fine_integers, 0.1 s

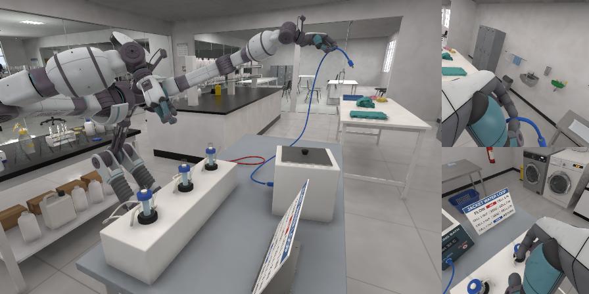R 631 -327 1183, 27 47 -84, 56 -79 -26, 19, tips 24 31 133, 25 85 135, 8 54 93. L 1086 404 1421, 78 -23 -59, -41 -90 -18, 0, tips 25 -44 134, 28 -67 136, 9 -55 83. Base. Camera 1146 -971 1360, -43 84 -33, 89 45 -2
63124,-32672,118320,-25895,-7240,-5660,1856,2418,3085,13307,2527,8520,13539,844,5441,9337,108607,40440,142140,26781,-7069,14135,0,2470,-4441,13365,2761,-6748,13584,866,-5500,8256,0,0,0

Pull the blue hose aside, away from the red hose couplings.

63119,-32675,118323,-25895,-7239,-5661,1881,2421,3062,13308,2521,8579,13465,842,5440,9327,108600,40436,142151,26779,-7071,14135,0,2412,-4879,13161,2830,-6305,13370,867,-5484,8196,0,0,0
